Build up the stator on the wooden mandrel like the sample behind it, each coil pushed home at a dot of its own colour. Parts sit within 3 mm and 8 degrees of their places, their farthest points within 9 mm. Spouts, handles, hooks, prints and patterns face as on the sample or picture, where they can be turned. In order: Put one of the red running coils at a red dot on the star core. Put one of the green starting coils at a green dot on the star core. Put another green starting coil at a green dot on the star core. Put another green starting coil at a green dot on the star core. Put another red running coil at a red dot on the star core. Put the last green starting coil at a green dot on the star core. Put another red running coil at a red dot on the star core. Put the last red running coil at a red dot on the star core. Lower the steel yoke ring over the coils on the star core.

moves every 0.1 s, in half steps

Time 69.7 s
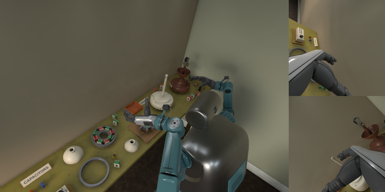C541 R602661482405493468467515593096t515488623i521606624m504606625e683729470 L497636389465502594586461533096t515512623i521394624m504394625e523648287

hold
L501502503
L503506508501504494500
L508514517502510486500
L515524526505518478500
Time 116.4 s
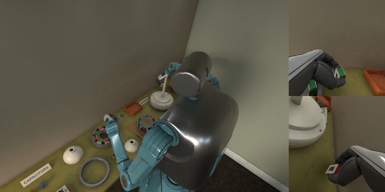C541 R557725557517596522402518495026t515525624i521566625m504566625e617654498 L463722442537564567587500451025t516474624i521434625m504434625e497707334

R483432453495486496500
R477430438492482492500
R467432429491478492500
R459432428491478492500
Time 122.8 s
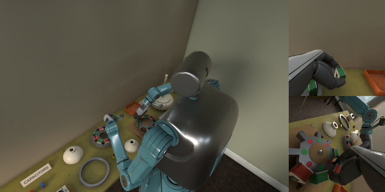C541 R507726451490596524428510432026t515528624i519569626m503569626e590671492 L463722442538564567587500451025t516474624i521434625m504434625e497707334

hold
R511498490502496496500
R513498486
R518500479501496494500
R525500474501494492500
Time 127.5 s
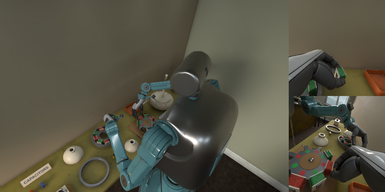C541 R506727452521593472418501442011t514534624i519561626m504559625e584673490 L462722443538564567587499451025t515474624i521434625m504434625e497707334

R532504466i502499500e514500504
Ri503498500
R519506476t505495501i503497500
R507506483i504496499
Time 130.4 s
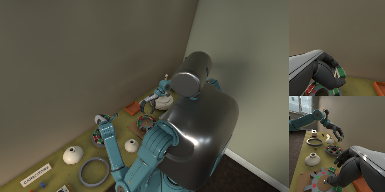C541 R519705444494586450401487491041t515519624i521575625m504574625e614666495 L453701423528565571593499463025t515474624i521434625m504434625e493704323

hold
hold
hold
Lt504477493 B500498500
B497492500
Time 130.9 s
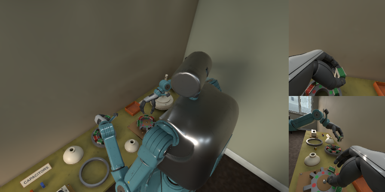C541 R519705445494586450401488491041t515519624i521575625m504574625e614666495 L453701424528565571593499463025t516474624i521434625m504434625e493704323

B494483500
B490474500
B487466500
B484459500
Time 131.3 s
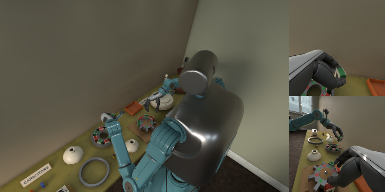C541 R529705450494586450401488490041t515519624i521575625m504574625e624666500 L463701429528565571593499463025t517475624i521434625m504434625e504704328

B481453500
L502498501 B479448500
B478443500
B477440501
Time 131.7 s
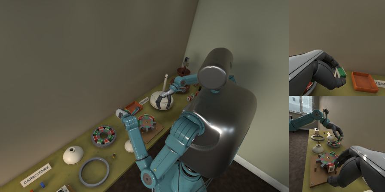C541 R551705460494586450401488490041t515519624i521575625m504574625e646666510 L485701439528565571593499463025t517475624i521434625m504434625e526704338

B476438501
Lt501477493i499516494 B476437500
B476438500
R499500502 B476439500
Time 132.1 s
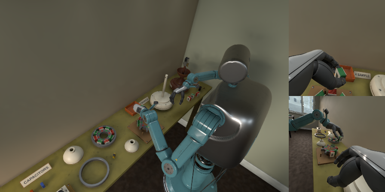C541 R578705474494586450401487490041t515519624i521575625m504574625e673666524 L512701452528565571593499464025t516475624i521435625m504434625e553704351

B477442500
B479446500
B481452500
B484458500
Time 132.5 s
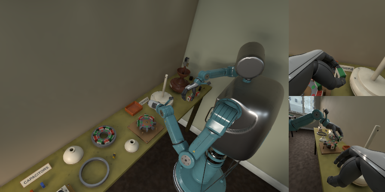C541 R602705485494586450401487490041t515519624i521575625m504574625e697666535 L536701464528565571593499464025t516475624i521435625m504434625e576704363

B486464500
B489472500
B492480500
B496489500
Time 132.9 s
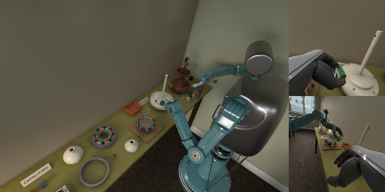C541 R614705491494586450401487490041t515519624i521575625m504574625e709666541 L549701470528565571593499464025t516475624i521435625m504434625e589704369

hold
hold
hold
hold
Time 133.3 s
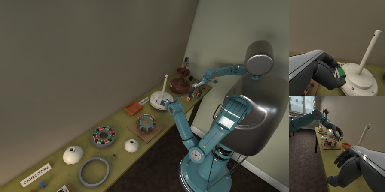C541 R614705491494586450401488490041t515519624i521575625m504574625e710666541 L549701470528565571593499464025t516475624i521435625m504434625e590704369

hold
hold
hold
Re502508496
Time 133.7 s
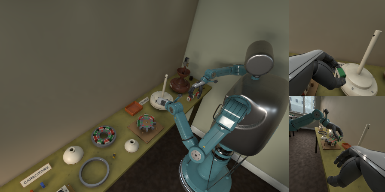C541 R615705491494586450401487490041t515519624i521575625m504574625e710666541 L549701470528565571593499464025t516475624i521435625m504434625e590704369

Re504528486
Re504544476
Re505552469
Re502554464
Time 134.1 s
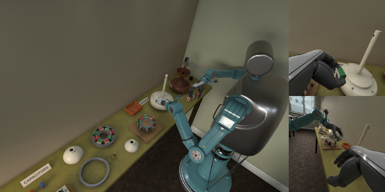C541 R615705491494586450401487490041t515519624i521575625m504574625e711674537 L549701470528565571593499464025t516475624i521435625m504434625e590704369

Re500556461
Re495558456
Re491558450
Re488558447
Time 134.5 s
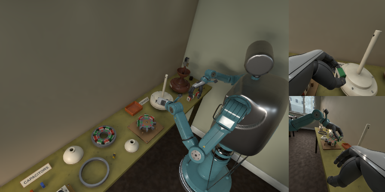C541 R615705492494586450401487490041t515519624i521575625m504574625e710686528 L549701470528565571593499464025t516475624i521435625m504434625e590704369

Re485552448
hold
hold
hold
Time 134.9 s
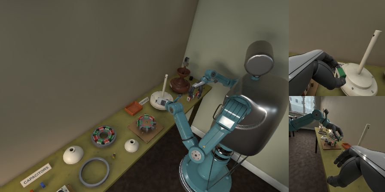C541 R615705492494586450401487491041t515519624i521575625m504574625e709693521 L549701470528565571593499464025t516475624i521435625m504434625e590704369

R506502511500504500500 L497500486500498500500
R512504527497508501500 L493502471500496500500
R522508544495514502500 L489504450500492500500
R529510563492518503500e556490492 L484506432500490500500
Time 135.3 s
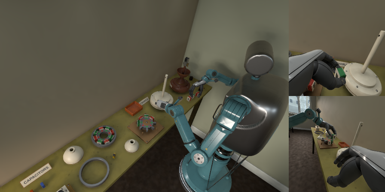C541 R618706499489585448401486498041t515519624i521575625m504574625e714691522 L547702462525565572595499468025t516475624i521435625m504434625e592703364

R538514579491524505500 L476506414498488499500
R543516593489530504500 L469506401498486499500
R545518598489532504500 L466508396500484500500
R547518599489530504500 L467508394500484500500
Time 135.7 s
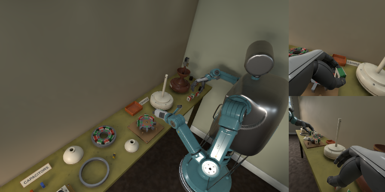C541 R626709518475580446403484520041t515519624i521575625m504574625e728687519 L541703441518565574597499478025t516475624i521435625m504434625e598698348

R547518597489530504500 L473506392498484499500
R544518595491530505500 L476508394498484499500
R540516585491526505500 L478516405500484500500
R534512572492522503500 L472526418500484500500
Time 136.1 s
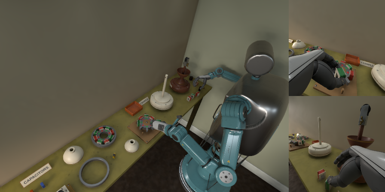C541 R635713537461575446410482540041t515519624i521575625m504574625e735685516 L535706420509565576599499489025t516475624i521435625m504434625e608691335

R525510552495518502500 L463538440498484499500
R515508535497512501500 L452548460498484499500
R507504518497506501500 L445550481498486499500
L445548496498488499500
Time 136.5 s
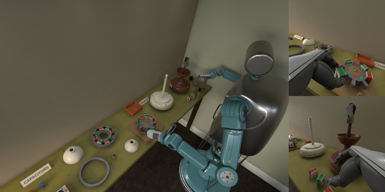C541 R638714544456573447414482548041t515519624i521575625m504574625e736685515 L525715413502566575600498500025t516475624i521435625m504434625e610691336

L456538501500490500500
L471526501500492500500
L487512501
hold
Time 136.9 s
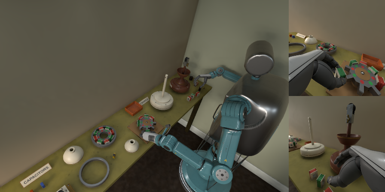C541 R638714544456573448414483548041t515519624i521575625m504574625e736685515 L519720413499566576600498504025t516475624i521435625m504434625e607694340

hold
L500500500t501477493i499515495
hold
R497506497 L499504502
R491512490 L500512504500502500500
R485524480 L500520509502504501500
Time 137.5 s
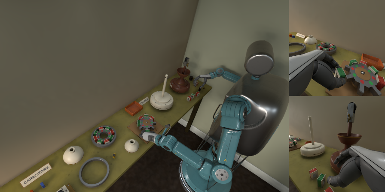C541 R637715543456573447414483548041t515519624i521575625m504574625e736686515 L519721413499566575600498504025t515475624i521435625m504434625e606694340

R478534471501498498500 L503528514502504501500
R475542467 L502526516
R475544467500498500500 L501516518500502500500
R478544471 L500506520
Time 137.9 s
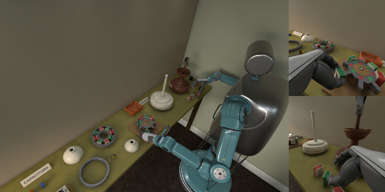C541 R632723536457573447413483546041t515519624i521575625m504574625e733690512 L519726417500565576600498501025t515475624i521435625m504434625e606696342

R484540478 L500502520
R488536486 L499500522
R491534490 L500498526
R494528493 L501500529
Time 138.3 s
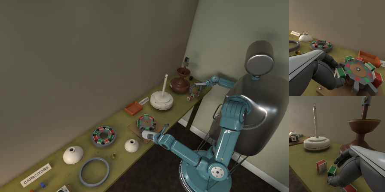C541 R629731533457573447413483546041t515519624i521575625m504574625e730694509 L519726421500565576600498501025t515475624i521435625m504434625e605698345

R495522496 L502500531502500501500
R497512497 L501500529
R500506500 L502498531
L502500536
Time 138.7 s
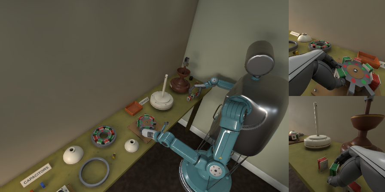C541 R628734531457573447413483546041t515519624i521575625m504574625e729695508 L519726424499565576600499503026t514475624i519435625m504435624e605700349

L503500538
R498502504 L505500539
L505500539
hold
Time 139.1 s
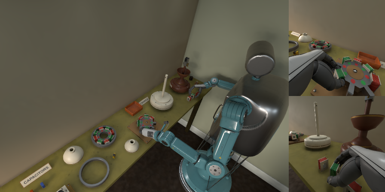C541 R628734531457573447413483546041t515519624i521575625m504574625e728695508 L519726424498566575600499504026t512476624i519435624m503435624e605701350

hold
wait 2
R500506509
R500506511
hold
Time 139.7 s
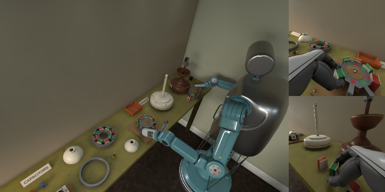C541 R629734532457573447413483546041t515519624i521575625m504574625e728695508 L519726424498566575600498504026t512476624i518435624m503435624e605701350

hold
hold
Rt500504500i500495500m500496500 L504502537t503484497i501508498m501504499
Rt500505500m500495500 L503502534t501497500i500501500m500501500
Ri500495500m500495500 L503502529502504501500t500501500i500499500m500499500
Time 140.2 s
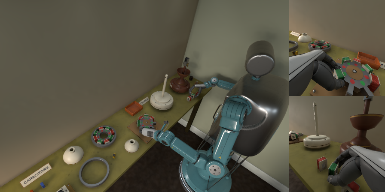C541 R629734532457573447413483546033t515522624i521571626m504571625e728695508 L518726425499566576600499503028t510477624i517433625m504435624e605701350

Rt500504500i500494500m500495500 L502502520t501501500i501499500m500498500
Rt500504500i500494500m500495500 L502500505500502500500t502501500i501500500m500497500
Rt500501500i500499500m500495500 L502494494t502502500i501500500m500497500
Rt500499500m500495500 L501486483500500500500t504504500i501496500m500494500
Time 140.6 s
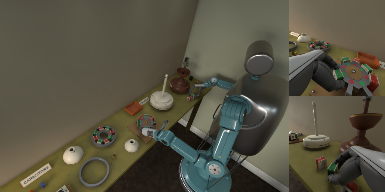C541 R629734533457573447413483547029t515523625i521568626m504566626e728695508 L519725425499566575600499503033t511480624i518431625m503432624e605700350

R500498500t500506499i500495499m500499500 L500476476t504503500i502494500m500494500
R500490500t501516496i500488497m500497498 L508468477500502500500t503501500i503495501m500495501
R500480500t502525493i499484495m500495497 L516464489500504500500m501497501
R501466503t502526492i499484495m500493497 L528468510500510500500
